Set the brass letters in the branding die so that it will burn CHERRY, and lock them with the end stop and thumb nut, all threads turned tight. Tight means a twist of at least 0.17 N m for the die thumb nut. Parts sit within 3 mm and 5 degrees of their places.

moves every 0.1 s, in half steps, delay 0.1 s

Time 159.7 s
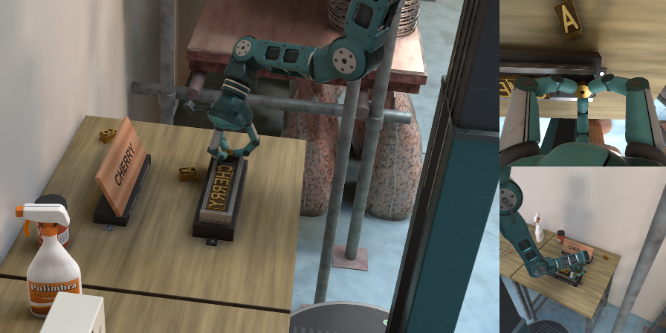C534 R503747626501600500573499568020t500481635i516509636m484509637e565668601

R502498500502614502500
R502498500502604502500
R502498500502592502500
R500498500502576502500
R500498500502558502500
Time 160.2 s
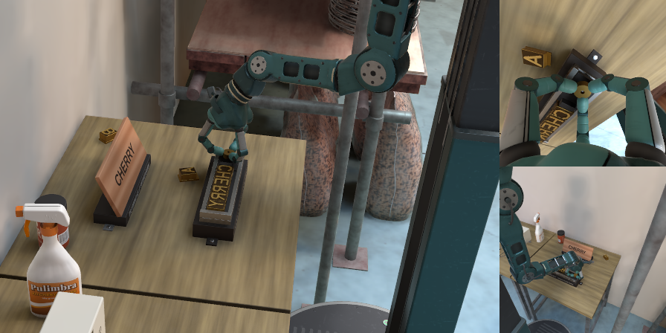C534 R503747627501600499599499486020t500481635i516509636m484509637e575669595

R500498500502536502500
R498498500502516502500
hold
hold
R500498500502500500500t500507496i489494492m512492490
R500498500502498500500t500502499i496498498m504497497
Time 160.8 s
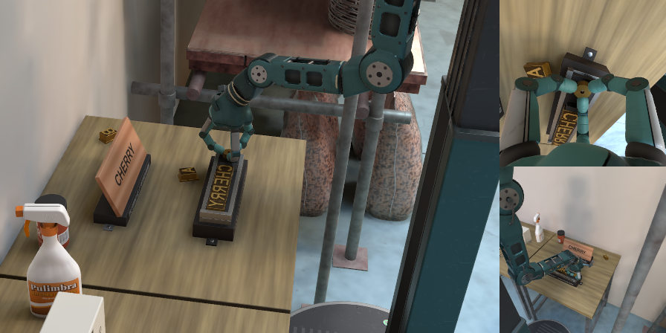C534 R503747627500600499596500471020t500481636i516509636m484509637e576669594

Rt500499500i501500500m499500500
R500498500502496500500t500498500m499501500
R500498500502482500500t500498500i502501500m498501500
R500498500502466500500t500498500i502501500m498501500
R500500500500442500500t500497499i503502499m497502499
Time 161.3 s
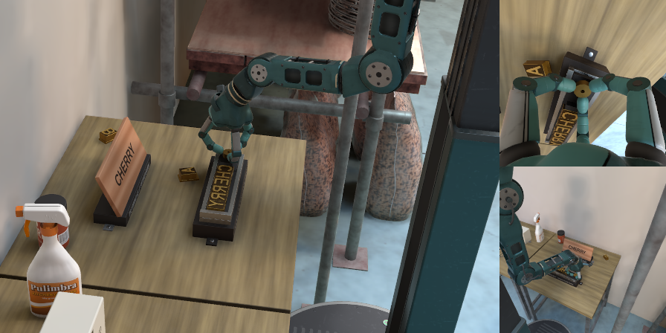C534 R503747626500600500598500480025t500479636i518510636m482510637e576669594

R500500500500424500500t500497500i503502500m497502500
R500500502500410502500t500498500
R498500502500396502500
R498500502500388500500
R498500502500386500500
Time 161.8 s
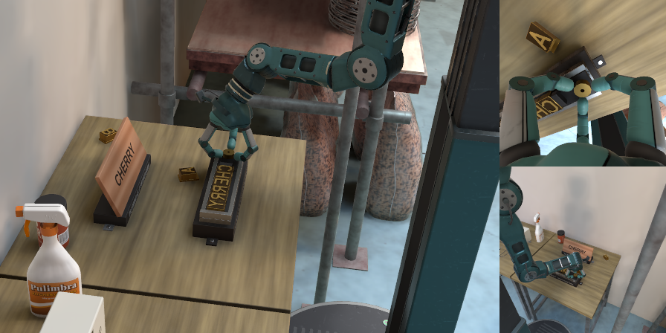C534 R503747626500600500583500556031t500476636i521512636m479512637e567669600

R500500502500386500500
R500500502500386498500
R500500500500386498500
R500500500500386498500t500500501
R500500500500386498500
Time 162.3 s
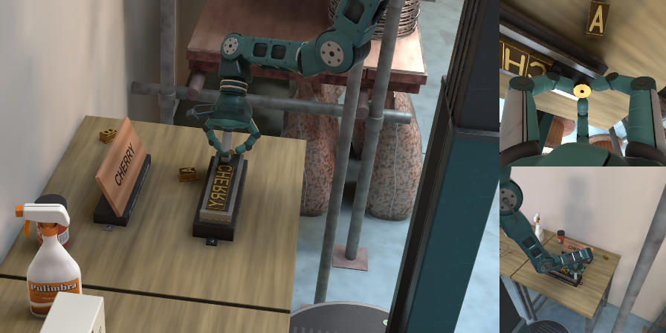C534 R503747627499600500493500600031t500476636i521512636m479512637e551665610

R500498500500386498500
R498498500500386500500
R498500498500386500500
R500500498500388498500
R500500498500388498500
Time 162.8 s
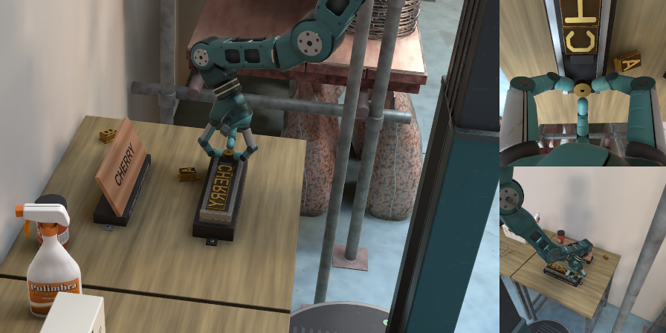C534 R503747627500600500410499543032t500476637i521512636m479512637e542662609

R498500500500388500500
R500500500500386500500
R500500500500386500500
R502500498500386500500
R502500498502388500500
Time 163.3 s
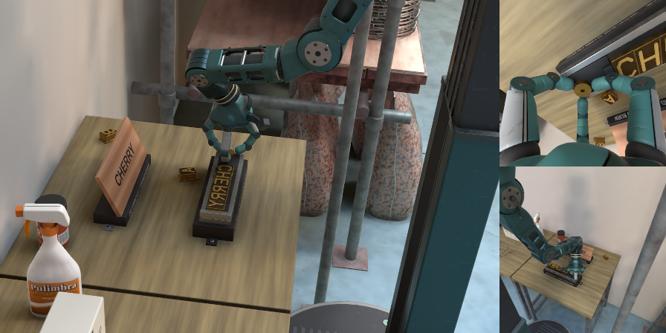C534 R502747627500600499417499444032t500476637i521512636m479512637e549665601

R502500500502388500500
R502500500500388500500
R502500498500394500500
R500500498500414502500
R500500500500440502500
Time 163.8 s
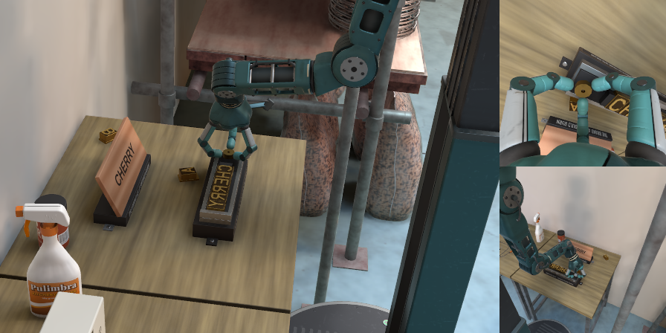C534 R503746626501600500503500400032t500476637i521512636m479512637e566669597

R500500500500466500500
R500500500
hold
hold
Rt500504500i497498501m503498500
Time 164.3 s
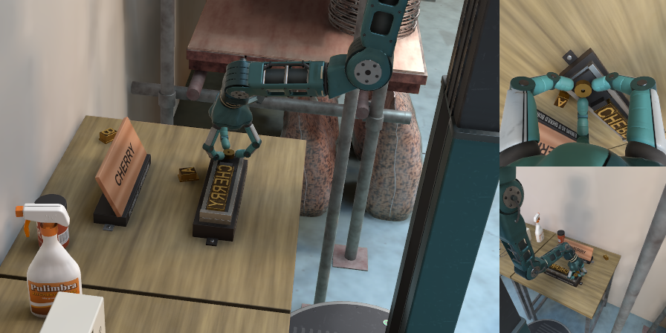C534 R503746626500600500524500403032t500476637i521512636m479512637e568669597

R502502500500502500500t500505500i496498501m505497500
R500502500500504500500t500505500i496498500
R500502500500506500500t500504500i495497500m505497500
R500500500500518500500t500501498i496497497m504498497
R500500500500536500500t500507494i487493491m512493491
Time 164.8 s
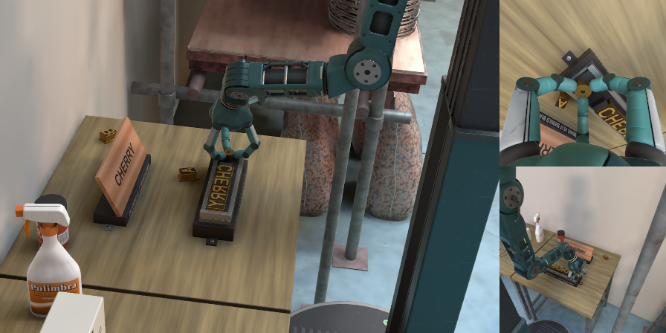C534 R503747626500600500517500401022t500481637i517510637m483510637e567669597

R500502500500564500500t500513490i481489484m519489484
R498500502500590500500
R498498502500604500500
R498498502500610500500t500513491i481489485m519489484
R498498502500614498500t500512492i482490486m519489485
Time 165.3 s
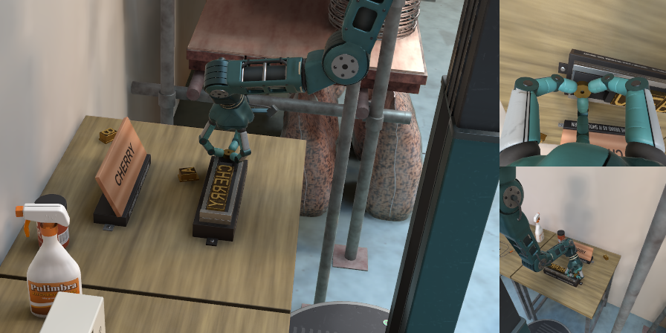C534 R503747626499600500441499419020t500481635i516509636m484509636e554667600

R500498502500616498500i483490486m518489485
R498500502500616500500t500511492i484491486m518489485
R500500502502616500500t500510493i485491488m517490486
R500500502502616498500t500509493i486492489m515491487
R500500502502616498500t500509494i487492490m515491488
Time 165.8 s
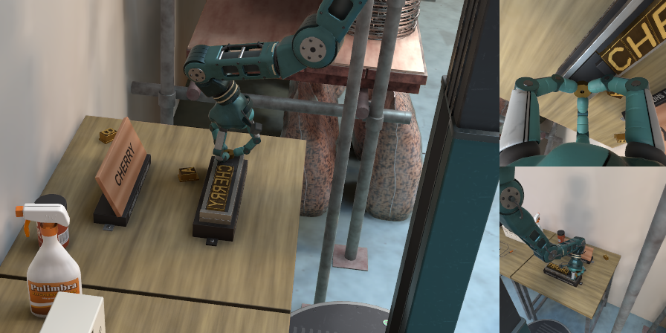C534 R503747626499600500401500510020t500482636i516509636m484509637e542662607

R500500502500616500500t500508494m514491488
R500500502500614500500
R502500502500616500500m515491488
R502498502500614500500t500509494m515491488
R502498500500614502500
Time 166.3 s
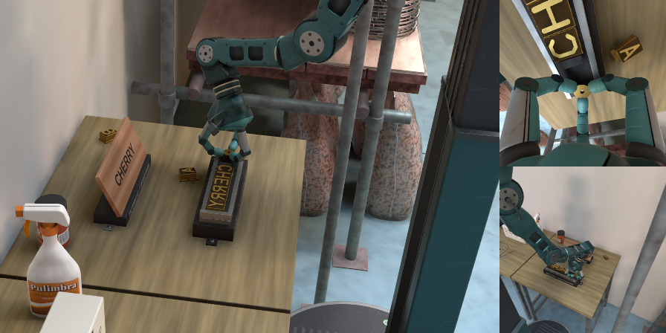C534 R503747627501600501459500591020t500481635i516509636m484509637e547663611

R502498500500616502500
R500500500500616502500
R500500500500616502500
R500500500502616502500
R500500500502614500500
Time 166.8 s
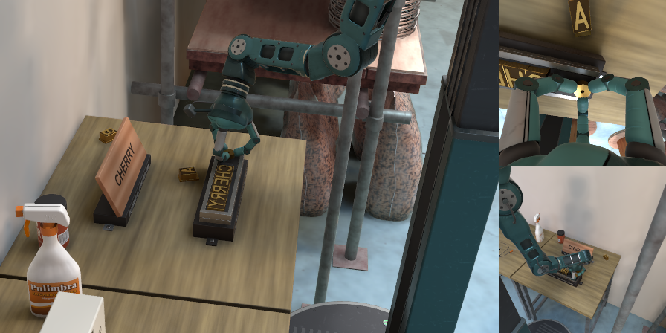C534 R503747627501600500559500581020t500481635i516509636m484509636e563668604

R500500500502614502500
R500498500502612502500
R500498500502602502500
R500500500502590502500
R500498500502574502500
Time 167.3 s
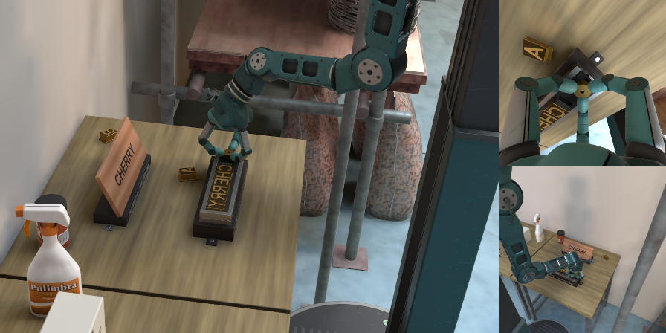C534 R503747626501600500600499499020t500481635i516509636m484509636e574669595

R498498500502556502500
R498498500500536502500i486492489m515490487
hold
R498498502502506500500t500509494m514490487
Ri487492490m514491488
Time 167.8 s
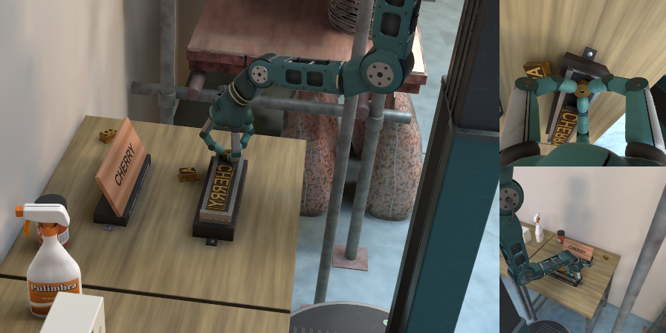C534 R503747626500600499596500471020t500481636i516509636m484509637e576669594

Rm514491488
Rm514491488
Rt500505497i493496495m507495494
R498500500502500500500t500500499i499500500m499500500
R498498500502498500500t500499500i501500500
Rt500498500i502501500m498501500
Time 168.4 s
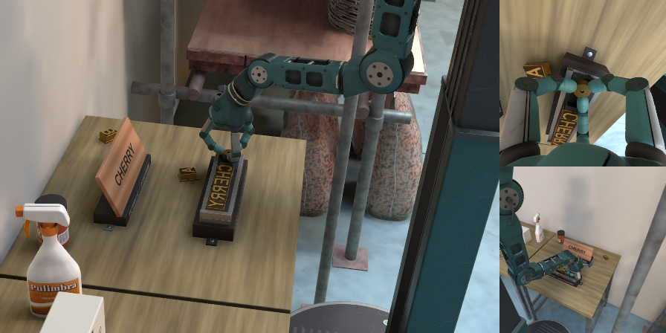C534 R503747626500600499596500472022t500480636i517510637m483510637e576669594

R498500500502490500500t500498500i502501499m498501500
R500500500500474500500t500497500i502501499m498501499
R502500500500454500500t500497500i503502500m497502500
R502500500500432500500i503502500
R500500500500416500500i502501500m498501500
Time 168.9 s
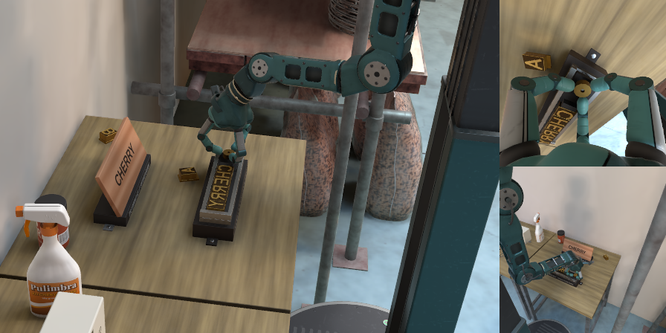C534 R503747626500600500600500504030t500477636i520512637m480512637e575669595

R498500502500400500500
R498500502500390500500
R498500502500386500500
R500500502500384500500t500499501
R500500502500384500500
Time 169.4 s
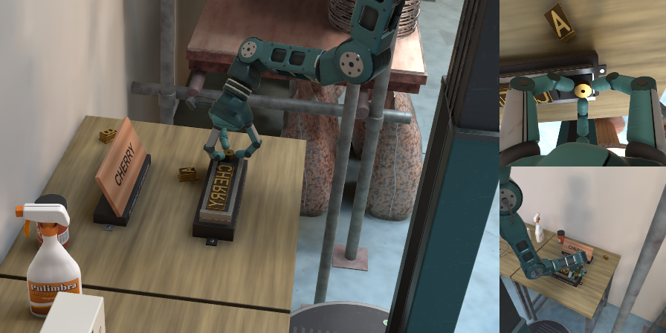C534 R503747626500600501552500585031t500476636i521512636m479512636e562668604

R500500500500384498500
R500500500500386498500
R500500500500386498500
R500500500500386498500
R500500498500386498500
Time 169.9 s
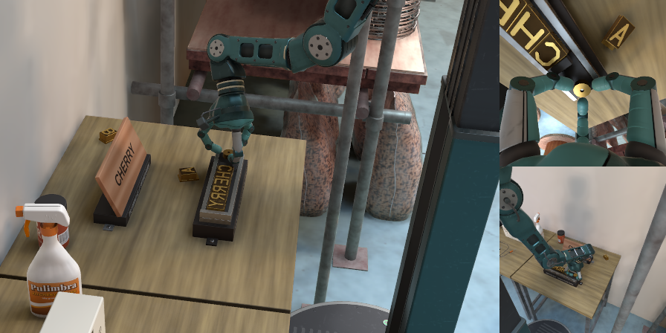C534 R503747627499600500451499587032t500476637i521512636m479512636e547663611

R500500498500386498500
R498500498500386500500
R498498500500386500500
R500500500500386500500
R500500498500386498500
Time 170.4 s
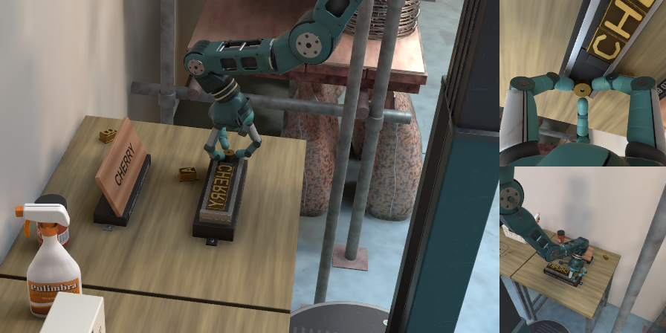C534 R503747627499600500400499500032t500476637i521512636m479512636e542662607

R500500498502386500500
R502500500502386500500
R502500500500386500500
R502500498500384500500
R502500498502386500500
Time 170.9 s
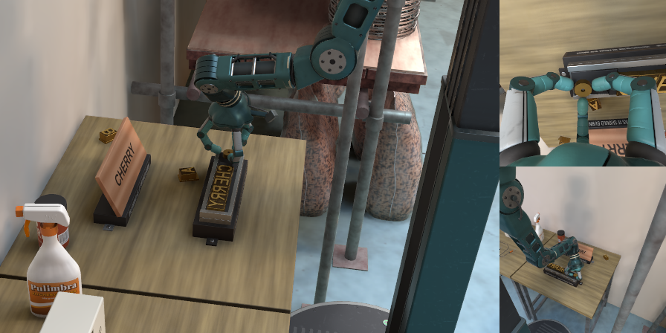C534 R502747626500600499451499413032t500476637i521512636m479512636e555667599

R502500500502392500500
R500500500500402500500
R500500500500426500500
R500500500500452502500
R500500500500476502500
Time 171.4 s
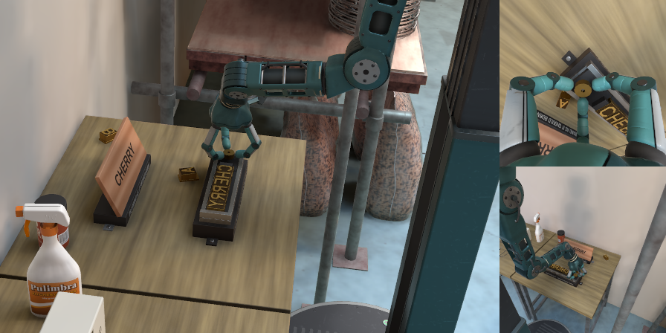C534 R502746626500600500526500403032t500476637i521512636m479512636e568669597

hold
hold
Rt500501500
R500502500500502500500t500505500i496498500m504498500
R500502500500504500500
R500502500500504500500t500505500i496498500m504498500
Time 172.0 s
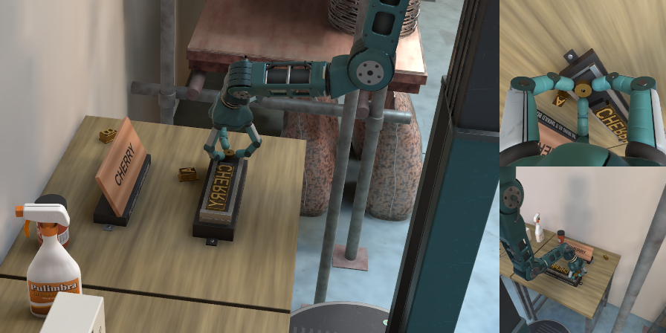C534 R503747626500600500528500404028t500478637i520511636m480511636e569669597

R500500500500506500500t500504500i496498500m504497500
R500500500500518500500t500501498i496498498m504498498
R500500500500536500500t500506494i490494492m511494492
R500502500500564500500t500511491i484491487m516491487
R500500500500590500500
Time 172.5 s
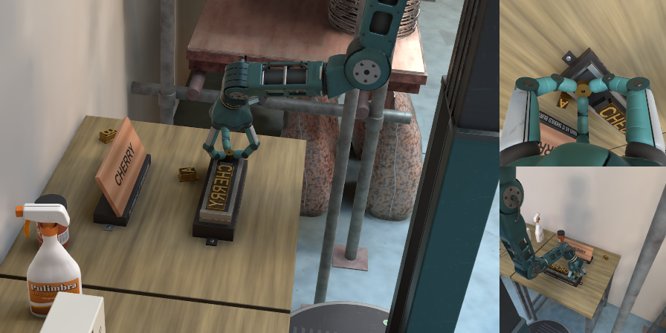C534 R503747626500600500508500400021t500481635i516509635m484509636e564668597

R500500500500606500500i484491488m516491487
R500500500498612498500t500512492i483490487m518490486
R500500500498614500500t500514491i481489485m519489484
R500500500500616500500
R500500500500616500500
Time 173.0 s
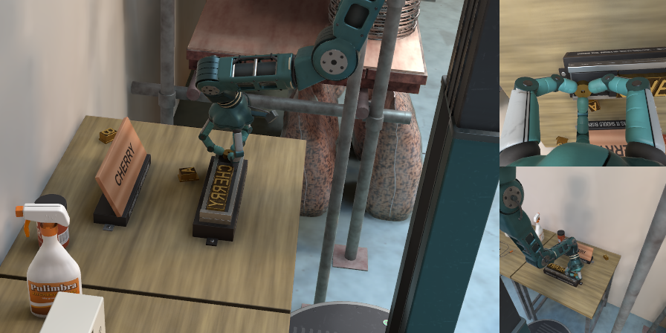C534 R503747626499600500422499438020t500482636i516509636m484509636e548665602

R498500500500616498500t500512491i483490485m518489484
R498500500502614498500t500511492i484490487m517490486
R498500500502614498500i485491488m516490487
R498500500502616500500t500510493m515491487
R498500500502616500500i485491489m515491488
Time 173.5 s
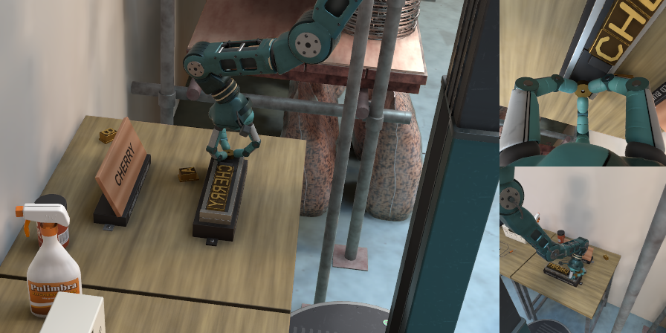C534 R503747626500600500408500538020t500482636i516509636m484509636e542662610

R498500500500614500500i486491489
R498500502500614500500t500510494
R500500502500614502500
R500500502500614502500
R500500502500616500500
